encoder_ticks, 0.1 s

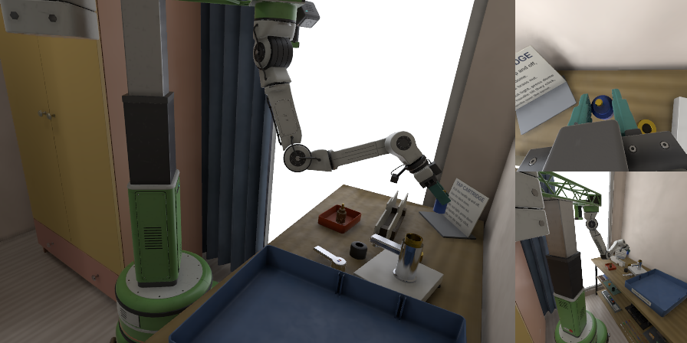R joints 63 19 -51 97 -2 -66 23, 864 -311 189, 62 -36 -70, -51 -86 0, 33. Torso joints 598. Base. Camera 129 -1162 582, 14 93 -34, 99 -13 5
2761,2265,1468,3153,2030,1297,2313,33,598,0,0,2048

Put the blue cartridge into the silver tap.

2816,2249,1478,3208,2015,1248,2310,0,598,0,0,2048
